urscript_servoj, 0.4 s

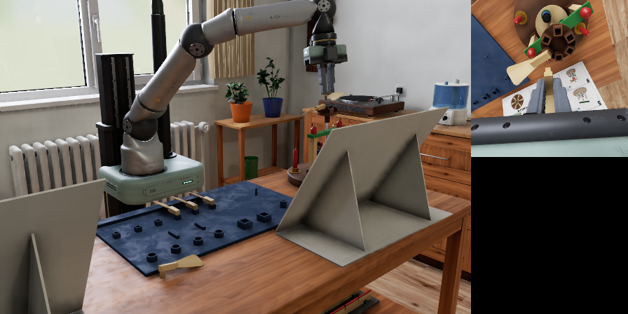R joints -9 40 51 53 -40 93 -107, 585 309 284, 18 -5 -98, 43 90 4, 11. Torso joints 435. Base. Camera 1387 -678 431, -75 61 -26, 63 77 -1
servoj([-0.1565, 0.7016, 0.8988, 0.9214, -0.7006, 1.6248, -1.8735])
rq_move(230)
set_torso([0.435])
set_base([0.000, 0.000, 0.0000])

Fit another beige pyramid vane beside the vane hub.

servoj([-0.2069, 0.7411, 0.8780, 0.9024, -0.7201, 1.6028, -1.8450])
rq_move(255)
